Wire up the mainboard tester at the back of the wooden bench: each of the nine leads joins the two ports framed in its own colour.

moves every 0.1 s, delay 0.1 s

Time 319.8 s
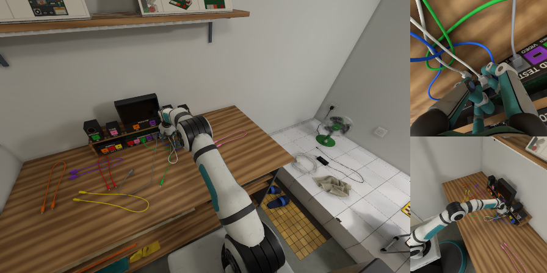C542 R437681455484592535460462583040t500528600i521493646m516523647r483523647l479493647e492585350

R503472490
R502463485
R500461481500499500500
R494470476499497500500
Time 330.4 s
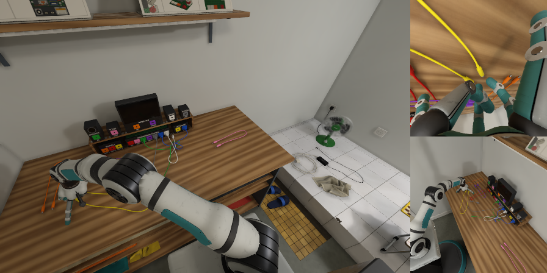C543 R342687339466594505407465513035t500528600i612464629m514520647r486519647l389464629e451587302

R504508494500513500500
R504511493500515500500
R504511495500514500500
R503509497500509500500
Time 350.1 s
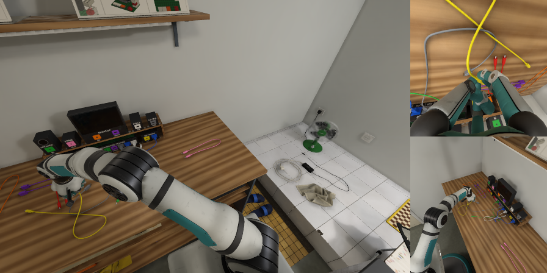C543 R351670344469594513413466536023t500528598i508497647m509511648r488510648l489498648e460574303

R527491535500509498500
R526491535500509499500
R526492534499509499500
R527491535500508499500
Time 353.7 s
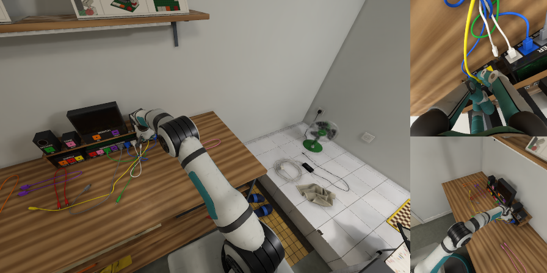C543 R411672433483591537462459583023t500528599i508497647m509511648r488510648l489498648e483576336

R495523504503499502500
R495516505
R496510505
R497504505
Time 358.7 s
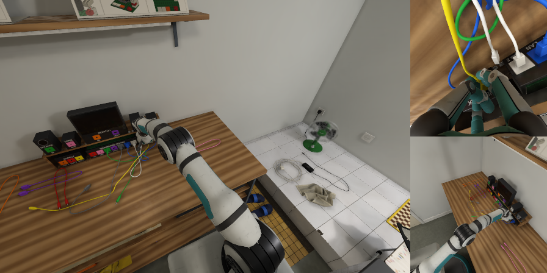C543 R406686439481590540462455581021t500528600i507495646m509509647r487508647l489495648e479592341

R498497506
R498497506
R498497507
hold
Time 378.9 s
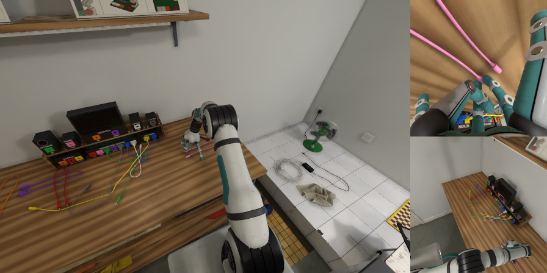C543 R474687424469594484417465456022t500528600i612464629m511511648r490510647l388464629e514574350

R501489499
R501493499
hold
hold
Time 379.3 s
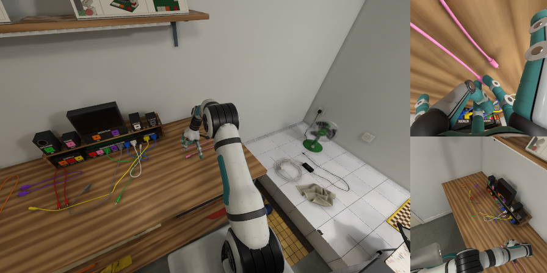C543 R474683424469594484417466456022t500528600i612464629m511511648r490510647l388464629e514572349

Ri499500501l501500501
Ri490503508l510503508
hold
Ri490503507l510503507
Ri490504507l510503507
Ri490504506l510503506
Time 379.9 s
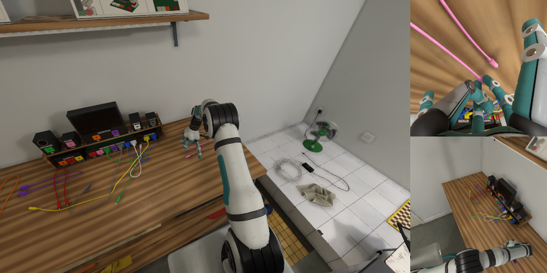C543 R474683424469594484417466456022t500528600i603466636m511511648r490510647l397466636e514572349

Ri490504506l510504506
Ri489503506l511504506
Ri489503505l511504505
Ri489503505l511503505
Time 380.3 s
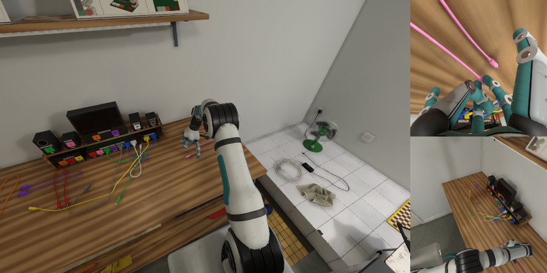C543 R474683424469594484417466456022t500528600i591470643m511511648r490510647l408470643e514572349

Ri489504504l511504504
Ri489504504l511504504
Ri502500498l499500499
Ri490503503l511503503
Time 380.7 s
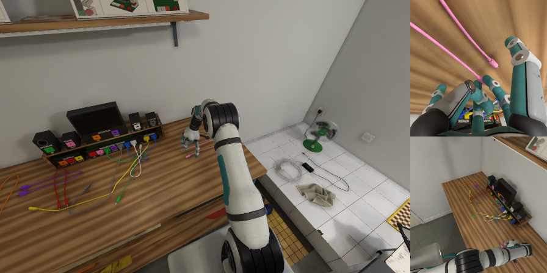C543 R474683424469594484417466456022t500528600i579475649m511511648r490510647l421475648e514572349

Ri488504503l512503503
Ri489504503l512503503
Ri488504502l512504502
Ri488504501l511504501
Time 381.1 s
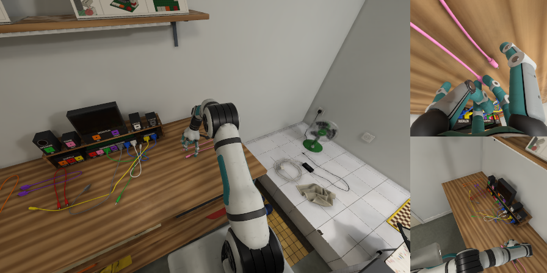C543 R474683424469594484417466456022t500528600i568478651m511511648r490510647l432477651e514572349

Ri489503501l511504501
Ri490503501l509503501
Rt500500501i492502501l508503501
hold
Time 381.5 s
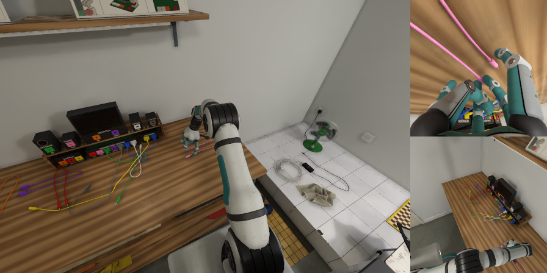C543 R474683424469594484417466456022t500528599i557482653m511511648r490510647l444482653e514572349

hold
Ri493503499l508502499
Ri491503500l509503500
hold
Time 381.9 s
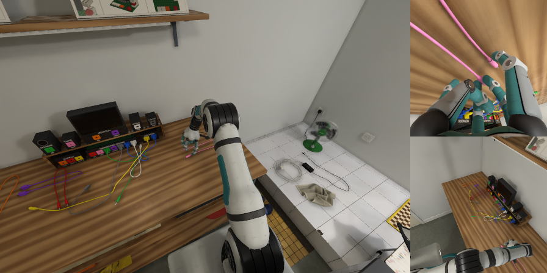C543 R474683424469594484417466456022t500528600i551483653m511511648r490510647l449484653e514572349

Ri494502501l506502501
Ri493502500l506502500
Ri493502500l507502500
Ri492503500l508503500
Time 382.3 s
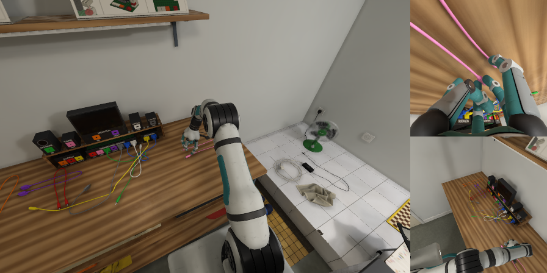C543 R474683424469594484417466456022t500528600i543486653m511511648r490510647l458486653e514572349

Ri492503500l508502500
hold
hold
Ri489503497l511504497
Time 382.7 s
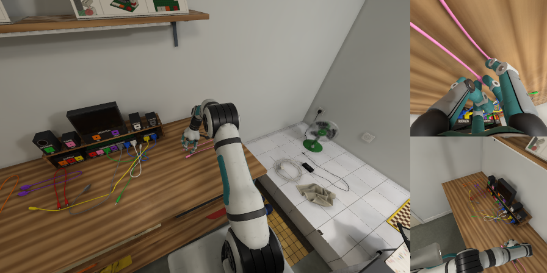C543 R474683424469594484417466456022t500528600i533490653m511511648r490510647l467489653e514572349

Rl509503498
Ri491503498l509503498
Ri492503498l508503498
Ri493502498l508503498
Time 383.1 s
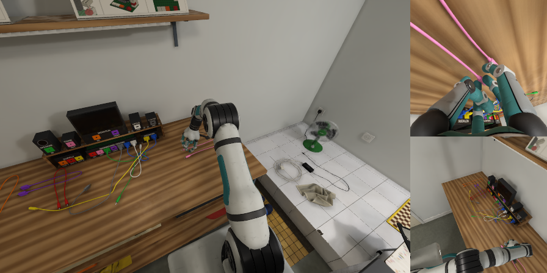C543 R474683424469594484417466456022t500528600i523492651m511511648r490510647l476492651e514572349

Ri492503498l508503498
Ri492502498l508503498
hold
hold
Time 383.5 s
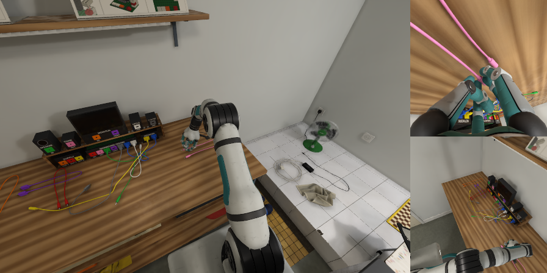C543 R474683424469594484417466456022t500528600i515495649m511511648r490510647l485495649e514572349

Rt500500499i493503497l507502497
Ri492503496
Ri490504494l506502497
Ri490505494l505503497
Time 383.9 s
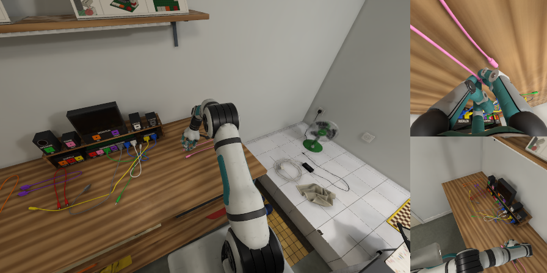C543 R474683424469594484417466456022t500528600i511496648m511511648r490510647l490496648e514572349

Rl508504495
Rt500500501i491505494r511496495l510505494
hold
hold
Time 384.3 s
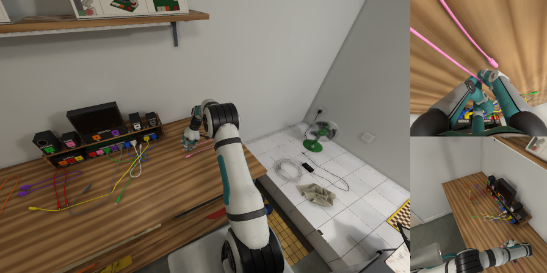C543 R474683424469594484417466456023t500528600i509497647m511511648r489511648l491497647e514572349

hold
R500493500500505498500
R499487500500510497500
R497482500500514496500
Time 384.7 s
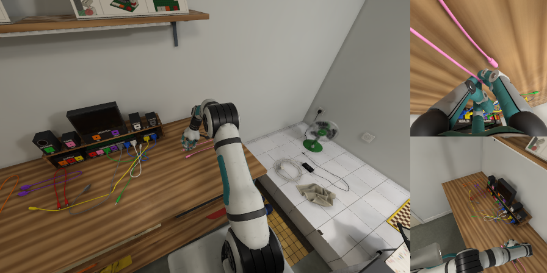C543 R474682425470594485415466459023t500528600i509497647m511511648r489511648l491497647e514571348

R496481501500517495500
R495480503501519495500
R494480503501519495500
R494481503501519496500
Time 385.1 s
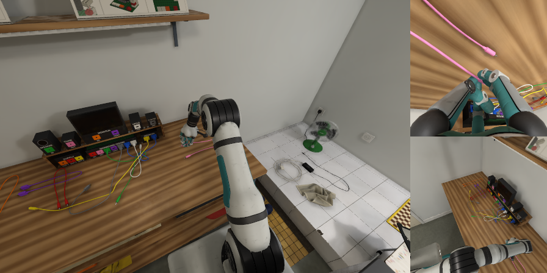C543 R472674426474596492406473480023t500528600i509497647m511511648r489511648l491497647e513565344

R493481504501520497500
R494482504502520497500
R494482503502519498500
R494483503502519499500
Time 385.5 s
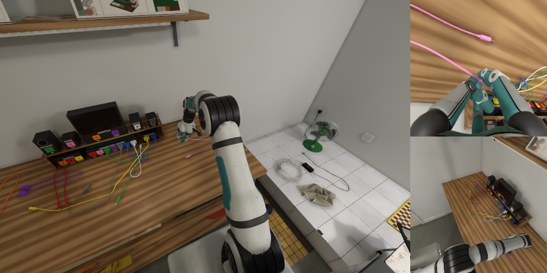C543 R470667428477597500403477505023t500528600i509497647m511511648r489511648l491497647e511561340

R493483504502520499500
R493484504502520500500
R494484504503519501500
R494485503503519501500
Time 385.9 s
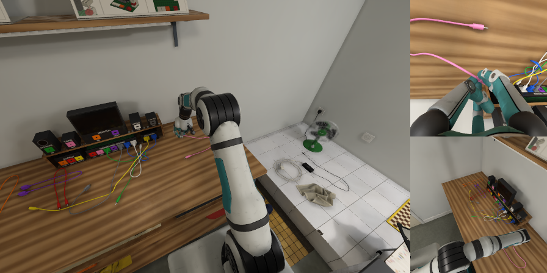C543 R466660430481598510409479536023t500528600i509497647m511511648r489511648l491497647e510557336

R494485503503520502500
R494486503502520502500
R494485504502519503500
R494486504502519504500
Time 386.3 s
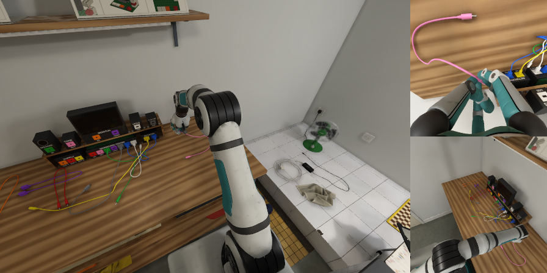C543 R464654432483597518422475557023t500528600i509497647m511511648r489511648l491497647e509554332

R495488503503519504500
R496489502503520504500
R497490502502519504500
R498493501501515504500
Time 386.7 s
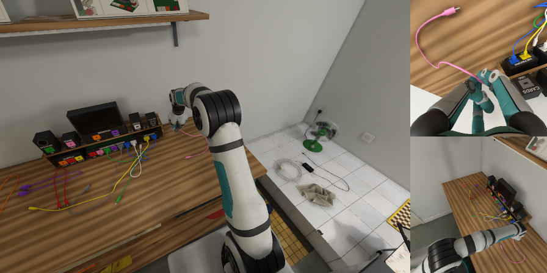C543 R461649434484595527445469578023t500528600i509497647m511511648r489511648l491497647e508552329

R499496500501510503500
hold
R501499500500501500500
hold
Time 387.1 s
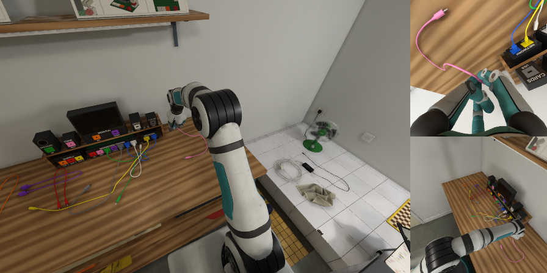C543 R460647435485594531460466585023t500528600i509497647m511511648r489511648l491497647e508551328

hold
hold
hold
B500505500
B500512500
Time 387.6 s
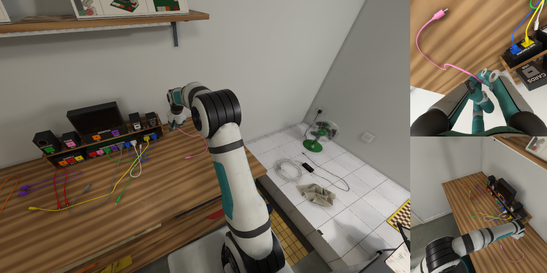C543 R460647435486594531460466585023t500528600i509497647m511511648r489511648l491497647e508551328

B499522500
B499530500
B499539500
B499545500
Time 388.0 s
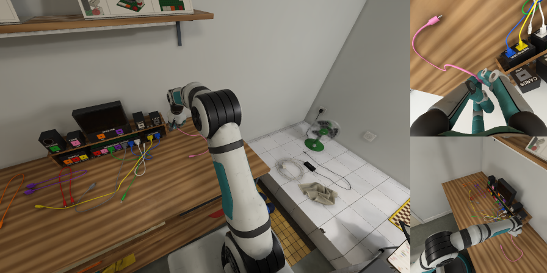C543 R457651431485594531459466585023t500528600i509497647m511511648r489511648l491497647e505555324

B498552500
B498557500
B498561500
B498565500
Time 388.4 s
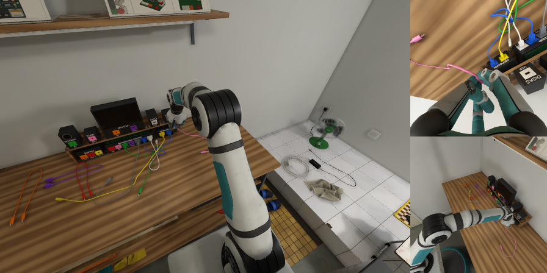C543 R458650436485594531459466585023t500528600i509497647m511511648r489511648l491497647e504554328

B498567500
B498568500
B498568501
B498567501
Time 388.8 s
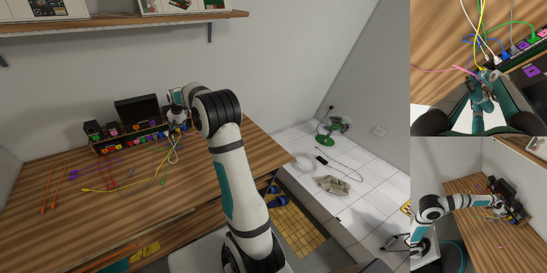C542 R455648436485594531459466585023t500528600i509497647m511511648r489511648l491497647e504552330

B498564500
B498560500
B498555500
B499549500
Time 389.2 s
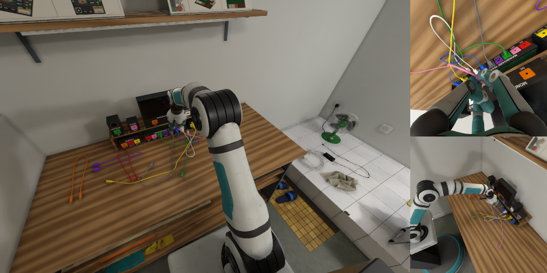C543 R454649431485594531459466584023t500528600i509497647m511511648r489511648l491497647e503554325

B499543500
B499536500
B499527500
B499519500
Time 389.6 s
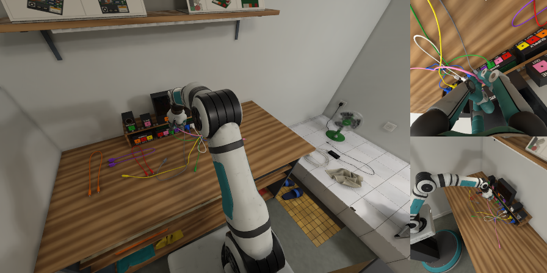C543 R459649434486594531460466585023t500528600i509497647m511511648r489511648l491497647e505553327

B500510500
hold
hold
hold
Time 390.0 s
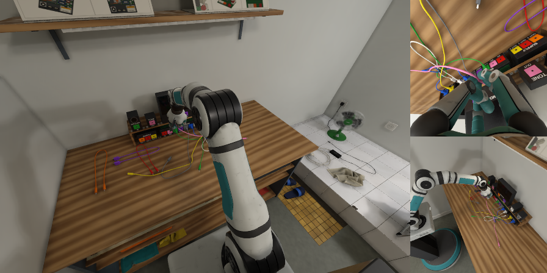C543 R461650435486594531459466585023t500528600i509497647m511511648r489511648l491497647e509554329

hold
hold
hold
hold
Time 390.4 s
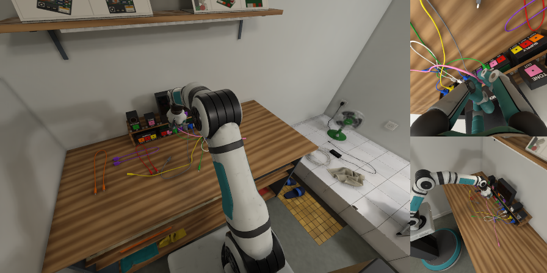C543 R460651434485594531459466585023t500528600i509497647m511511648r489511648l491497647e509555328

hold
R501504499e500506501
R501512499e500514501
R501520499e499521501
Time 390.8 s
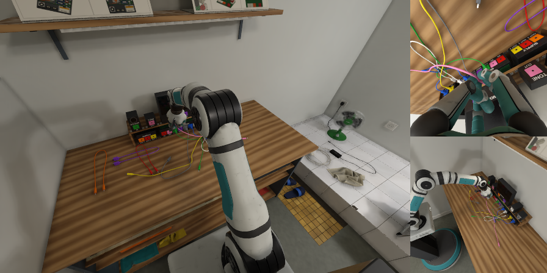C543 R460651434485594531459466585023t500528600i509497647m511511648r489511648l491497647e509555328

R501522500e499523501
R501520500e500522501
R501514499e500518500
R502506499e500510500
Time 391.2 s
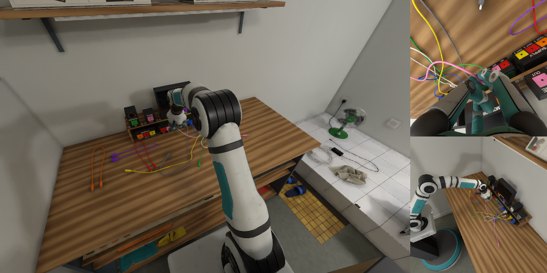C543 R457656431485594531459466585023t500528600i509497647m511511648r489511648l491497647e505559325

hold
hold
hold
hold
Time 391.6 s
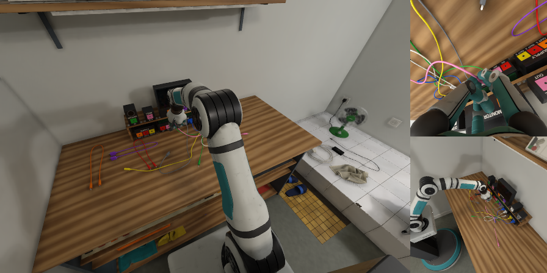C543 R466650431485594531458466584023t500528600i509497647m511511648r489511648l491497647e515554326

R495500509
R489502518499500500500
R486504523
R487503523
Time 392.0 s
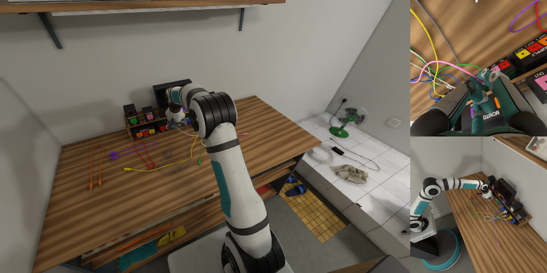C543 R456652438486594530460467585023t500528600i509497647m511511648r489511648l491497647e505559329

R488503522501501501500
R489503519502501501500
R494502512
hold
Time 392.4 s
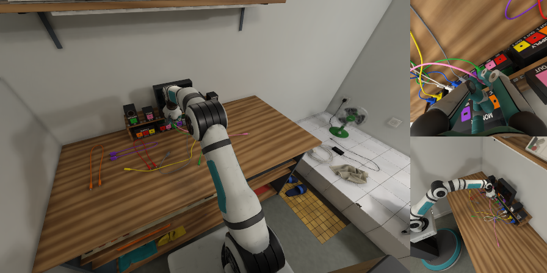C543 R457653446485594531459466585023t500528600i509497647m511511648r489511648l491497647e510568336

hold
R501498499
hold
hold
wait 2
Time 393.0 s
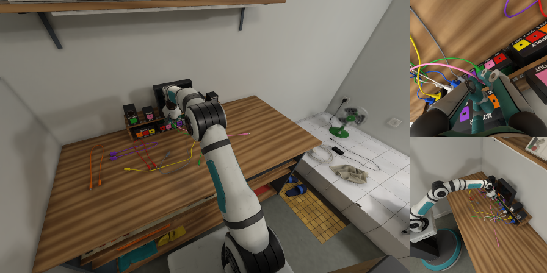C543 R457653446485594531459466585023t500528600i509497647m511511648r489511648l491497647e509569337

hold
R497513498502500501500
R493527496505499502500
R492533497506499503500
R493530500505499503500
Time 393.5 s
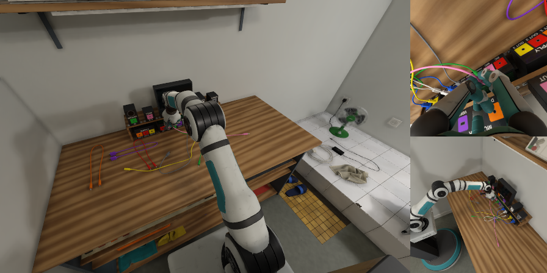C543 R455661445483592535459461583023t500528600i509497647m511511648r489511648l491497647e508569337

R494527502504499502500
R495524504504500502500
R496516506
R497511506
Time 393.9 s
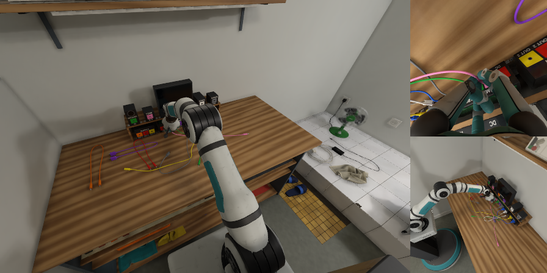C543 R452672447480589540460455580023t500528600i509497647m511511648r489511648l491497647e507572339

R497505505
R499502504
R499499504
R500499503
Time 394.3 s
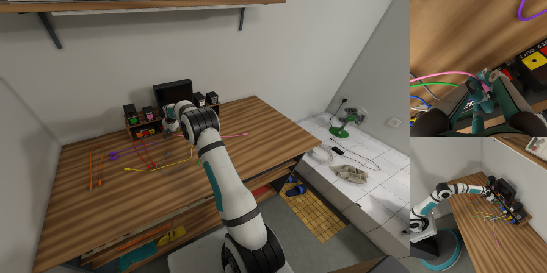C543 R450674449480589540460455580023t500528600i509497647m511511648r489511648l491497647e505576341

R500499502
hold
R500499501
R500499501
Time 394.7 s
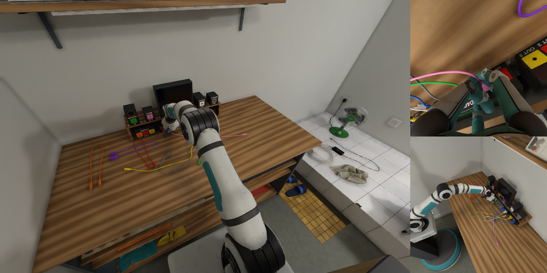C543 R450674450480589540460455580023t500528600i509497647m511511648r489511648l491497647e505577341

R500499502
hold
R500499502
R500498502
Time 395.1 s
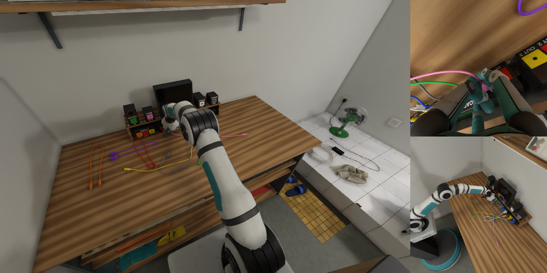C543 R449675451480589540460455580023t500528600i509497647m511511648r489511648l491497647e505578342

hold
hold
hold
R500499502501499500500
R500500504
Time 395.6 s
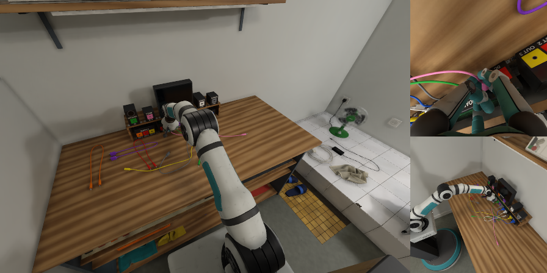C543 R449674451480589540460455580023t500528600i509497647m511511648r489511647l491497647e505579342

R500500504
R500499502
R500498502i496501498l503501498
Rt500500499i493503497r509497496l506503496
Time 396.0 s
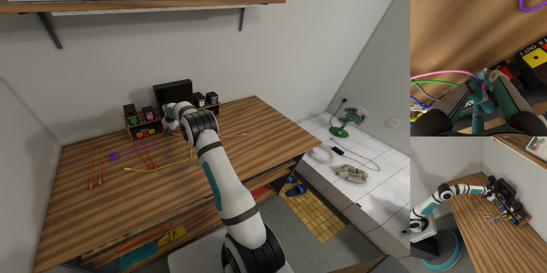C543 R449675452480589540460455580022t500528600i509497647m511511648r490510647l491497647e504580343

Rt500500498i492504496l508504495
Ri491506495l509506494
Ri491507494l509507494
Rt500500501i491508494
R500498501i488509491l512509491
